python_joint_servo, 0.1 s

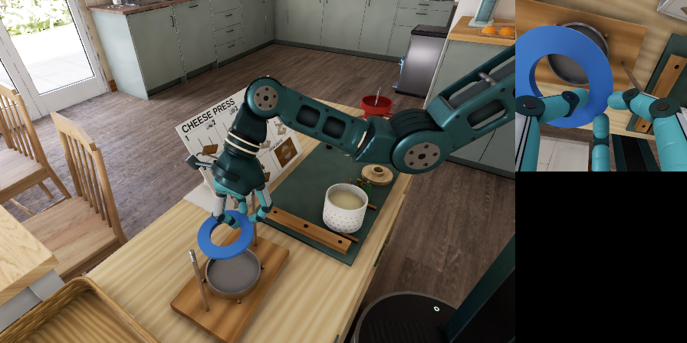R joints 2 38 76 26 -87 139, 611 22 187, -4 -3 -100, -72 -69 5, 22, tips 0 -24 152, 15 8 150, -15 9 150. Torso joints 743. Base. Camera 542 436 626, 7 -79 -61, -100 -7 -3
arm.servo_j([0.043, 0.656, 1.327, 0.460, -1.513, 2.422])
arm.gripper.move(0.022)
arm.move_thumb(0.000, -0.024, 0.152)
arm.move_index(0.015, 0.008, 0.150)
arm.move_middle(-0.015, 0.009, 0.150)
torso.move(0.743)
base.move(0.000, 0.000, 0.000)

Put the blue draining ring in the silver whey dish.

arm.servo_j([0.039, 0.598, 1.257, 0.456, -1.384, 2.381])
arm.gripper.move(0.007)
arm.move_thumb(0.000, -0.006, 0.143)
arm.move_index(0.010, -0.005, 0.146)
arm.move_middle(-0.011, -0.005, 0.146)
